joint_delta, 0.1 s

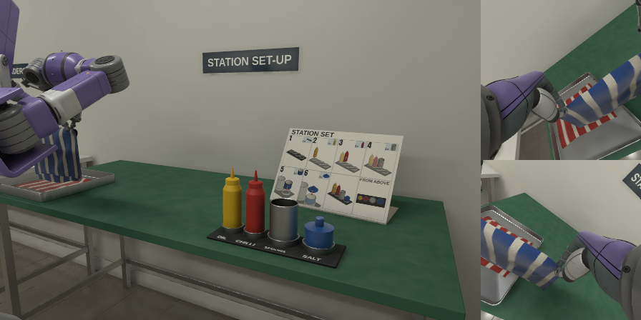R joints 146 9 -84 110 81 -97 100, 421 88 273, -1 0 -100, 100 0 -1, 0, tips 15 39 123, 17 54 124, 7 45 63, -10 43 56. L joints 141 84 -78 129 86 -88 44, 420 302 274, 0 0 -100, -100 1 0, 0, tips 16 -39 123, 17 -54 124, 7 -45 63, -11 -43 56. Torso joints 375. Base. Camera -380 -1046 402, 87 46 -19, 47 -88 0

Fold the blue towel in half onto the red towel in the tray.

R501501501502501499501500t501510497i501493497m500500501r500500500 L501500501501501499501500t500492498i501508497m500500500r500500500 B500530500
